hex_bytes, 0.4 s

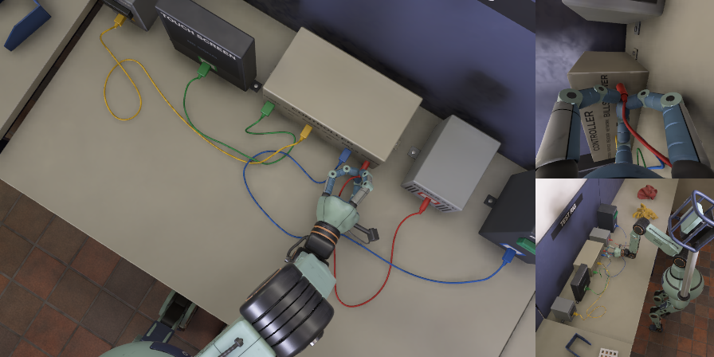R 208 1136 143, 49 22 84, -49 87 6, 4, tips 0 -15 134, 4 7 131, -6 1 133. Base. Camera 1184, 0 99 11, 100 0 0

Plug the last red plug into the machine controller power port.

7F47F385B8377EE80BF758007EF81880C80580D7F980680D800800800
